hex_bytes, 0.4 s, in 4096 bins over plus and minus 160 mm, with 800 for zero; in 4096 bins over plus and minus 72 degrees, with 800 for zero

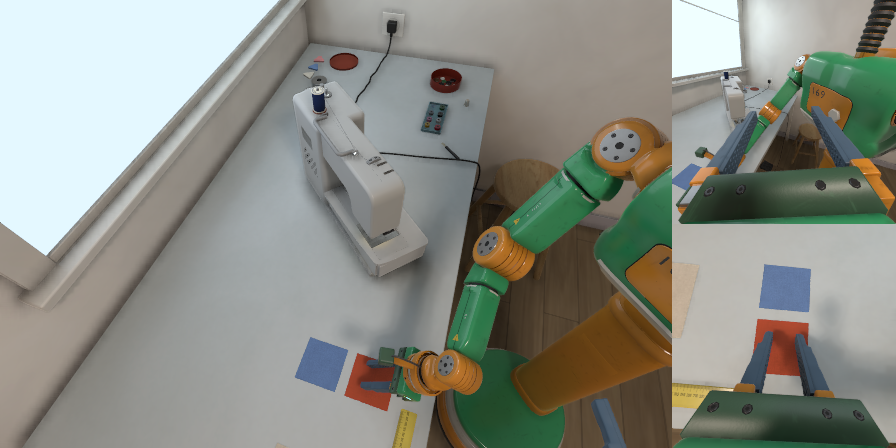R 32 779 180, -55 82 18, 33 2 94, 32. L 278 387 53, 5 9 99, 98 -20 -3, 80. Camera 810, -4 81 58, 100 5 0

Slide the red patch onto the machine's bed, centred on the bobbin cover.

7E97ED827800800800984800800800800800800000
